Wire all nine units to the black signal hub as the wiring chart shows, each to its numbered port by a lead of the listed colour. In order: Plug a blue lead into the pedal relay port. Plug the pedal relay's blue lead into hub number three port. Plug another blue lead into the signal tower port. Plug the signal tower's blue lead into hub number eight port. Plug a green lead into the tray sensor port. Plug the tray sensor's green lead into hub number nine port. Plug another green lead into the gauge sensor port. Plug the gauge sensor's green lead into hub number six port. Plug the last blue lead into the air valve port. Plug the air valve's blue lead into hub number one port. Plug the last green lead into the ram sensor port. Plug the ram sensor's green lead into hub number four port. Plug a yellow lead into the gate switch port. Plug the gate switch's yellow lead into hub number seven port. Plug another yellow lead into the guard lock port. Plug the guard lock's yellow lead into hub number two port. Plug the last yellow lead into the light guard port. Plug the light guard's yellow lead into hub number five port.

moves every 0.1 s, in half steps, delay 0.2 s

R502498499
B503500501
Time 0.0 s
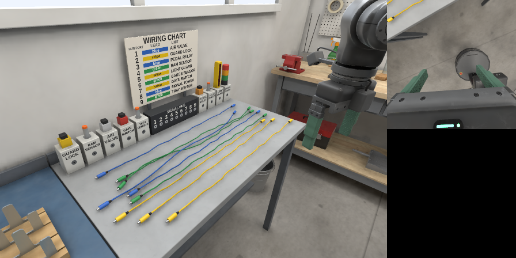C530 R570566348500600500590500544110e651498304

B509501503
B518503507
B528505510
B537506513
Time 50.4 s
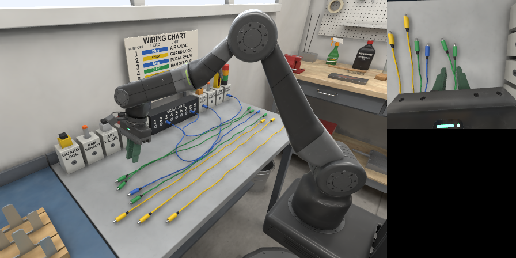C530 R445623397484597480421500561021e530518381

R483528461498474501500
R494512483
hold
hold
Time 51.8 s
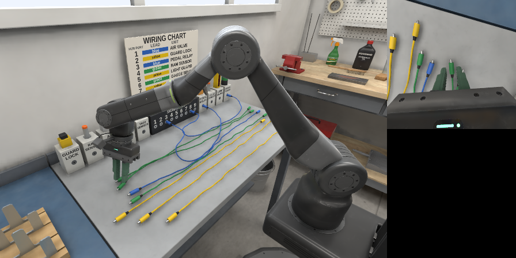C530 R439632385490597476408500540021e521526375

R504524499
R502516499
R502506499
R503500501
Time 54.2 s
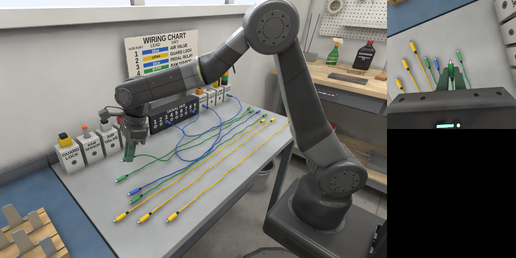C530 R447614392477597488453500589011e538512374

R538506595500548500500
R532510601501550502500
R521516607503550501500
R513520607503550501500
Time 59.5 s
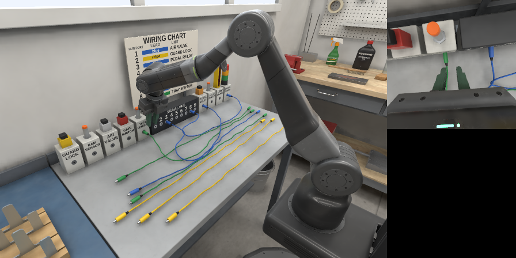C530 R458615454482596520574500567021e534519395

R612494557500536500500
R611502560500536500500
R608504563499534498500
R606506565499534498500
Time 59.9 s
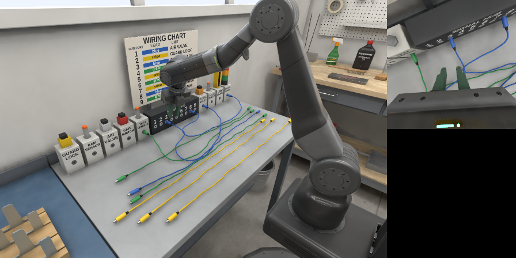C530 R478612463487596523587500549021e547511396

R605506568500534500500
R605506568500536500500
R605506568502536499500
R605508566501534497500
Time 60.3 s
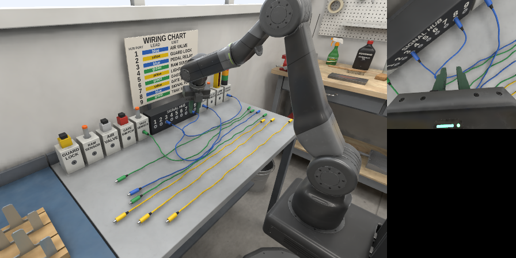C530 R503613479493597525597501523021e555508402

R605508566499534498500
R605508566500534500500
R605506566500534500500
R605506566502534499500
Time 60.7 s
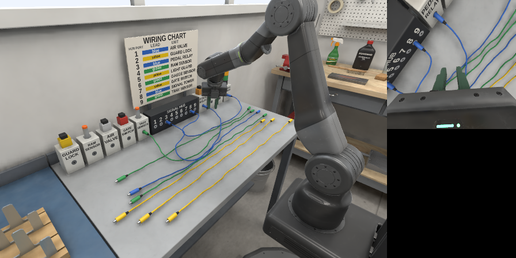C530 R525615493500597525600500497021e561509409

R605506566502536499500
R603508567500536500500
R603508567499534498500
R602516565501534497500
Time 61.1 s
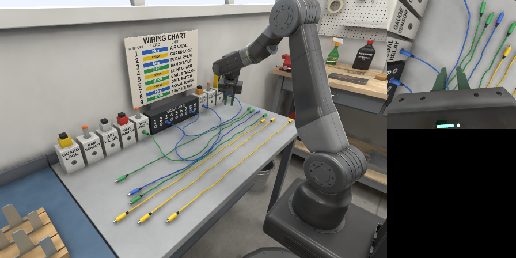C530 R548617508507597525596501472021e567511418

R601526561502534499500
R596540554502534499500
R588550548502532499500
R570548538502528499500
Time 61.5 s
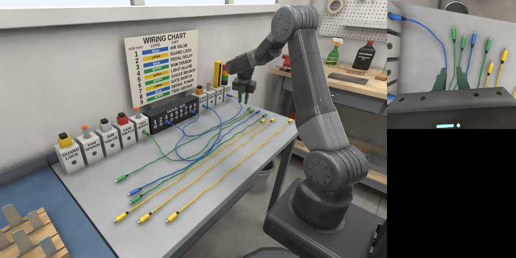C530 R569622522513597522586500448021e573516429

R554540528500524500500
R530524515500516500500
hold
hold
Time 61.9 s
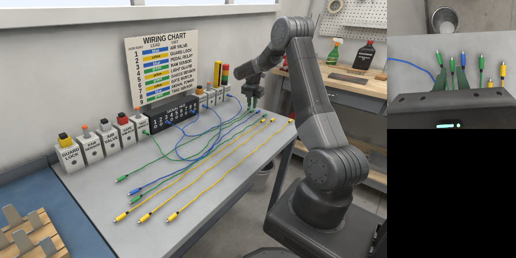C530 R582631529516597519575500434021e578524440

R499496496
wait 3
R499498496
hold
hold
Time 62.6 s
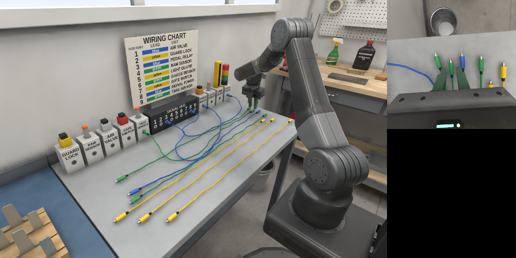C530 R584632530517597519573500432021e578525441

hold
R499510496
R499524496502502499500
R499530498
R499524498500502500500
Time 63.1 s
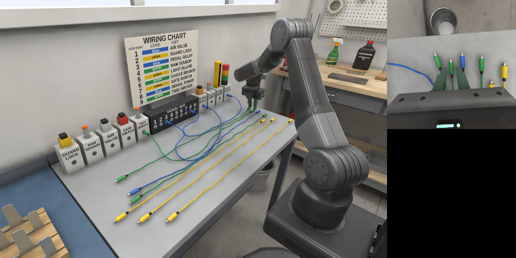C530 R583633530517597519573500432021e578525442

R499516498
hold
R501500496
hold
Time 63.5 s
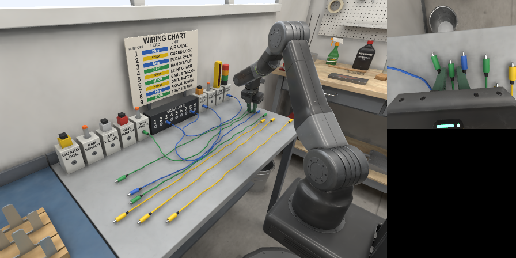C530 R583639530518597519572500431021e577528444

R501498497500500500479
hold
hold
hold
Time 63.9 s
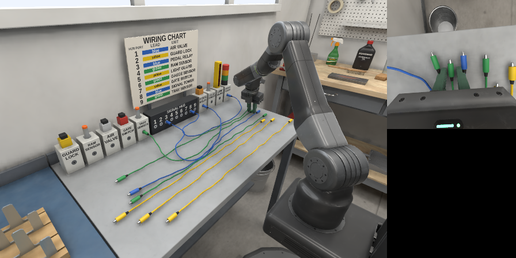C530 R583639530517597519572500431021e577528444

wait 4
R499472498500492500500
R499444496500484500500
R498424494502470499500
R494422489500458500500
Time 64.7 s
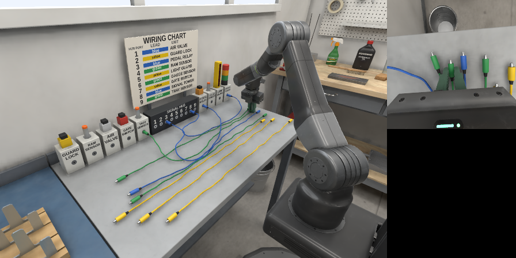C530 R583637530517597519573500432011e577527443

R483424474500450500500
R468432456500448500500
R444446441500448500500
R425460433498448501500
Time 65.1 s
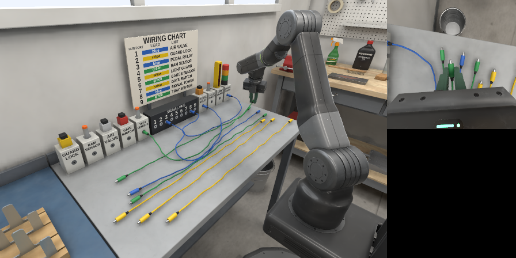C530 R582621527511597523590500455011e580518434

R408478434497448499500
R400492441498450501500
R393498452498448501500
R389498459501448502500
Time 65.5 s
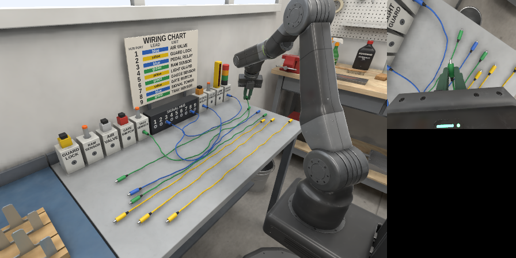C530 R567613514502597525600500493011e578510421

R386498469503448501500
R385502479501448502500
R386520492500450500500
R389540502500450500500
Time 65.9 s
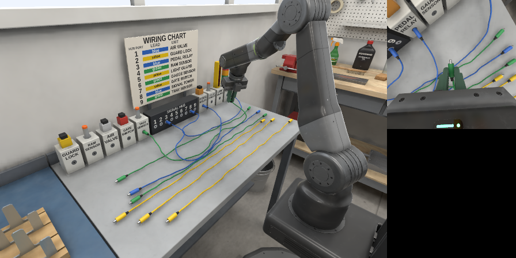C530 R543613506492597525595500531011e571508415

R401558512501452502500
R418564519501458502500
R437558521501474502500
R456542519
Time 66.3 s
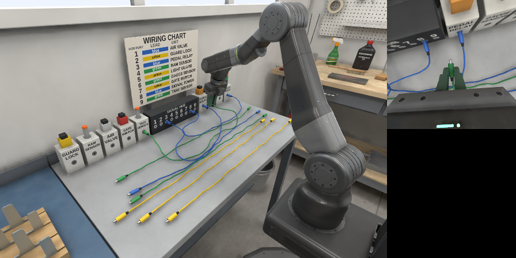C530 R520620506484597520578500563011e560516421

R479522511
hold
hold
hold
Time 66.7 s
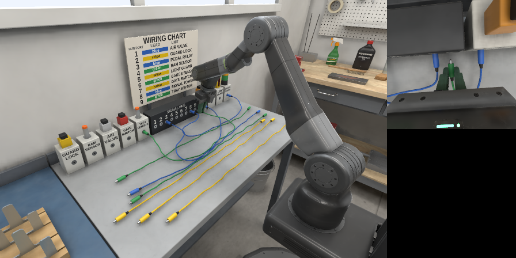C530 R510630510482597518570500572011e553524428

hold
hold
hold
R502498499
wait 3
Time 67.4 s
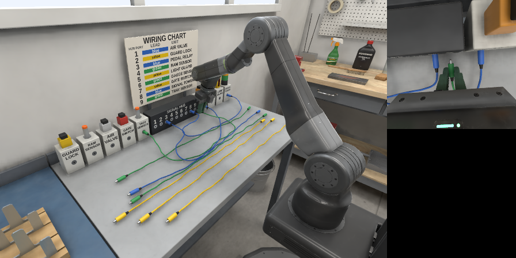C530 R509630510481597518570500571011e553524428

R495500504
R491500510
R487500513
R487498511
R489498510
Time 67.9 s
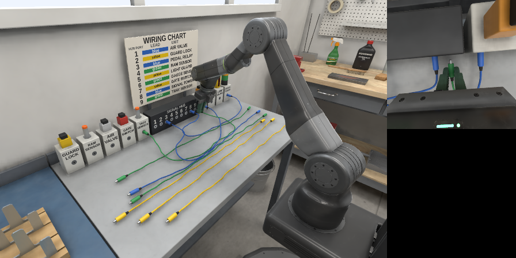C530 R509630512481597518570500571011e552525429

R489496512
R488498515
R484498516
hold
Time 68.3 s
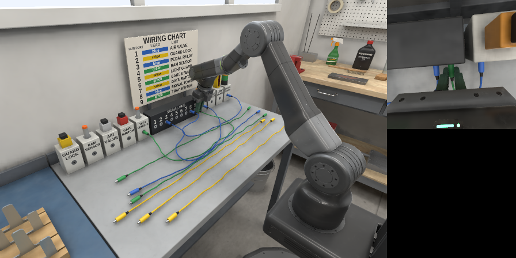C530 R506630513482597517570500572011e551527430

R494498508
R497498505
R501498502
hold
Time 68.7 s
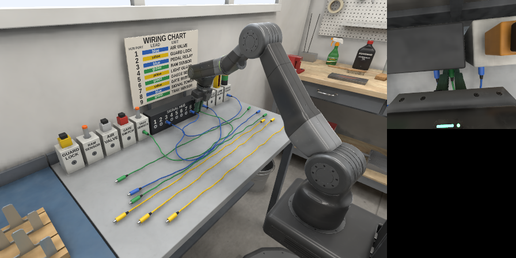C530 R505630514482597517570500572011e550529431

R500498500
hold
hold
R501498497500500500500
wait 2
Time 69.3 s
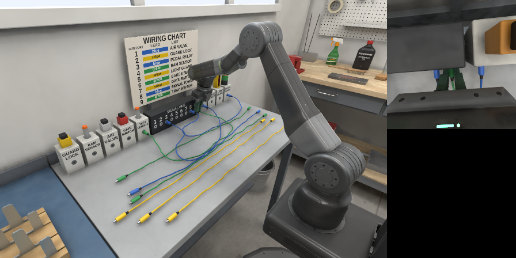C530 R505630514482597518570500572011e550528431

hold
R501498497500500500510
hold
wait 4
R503488497
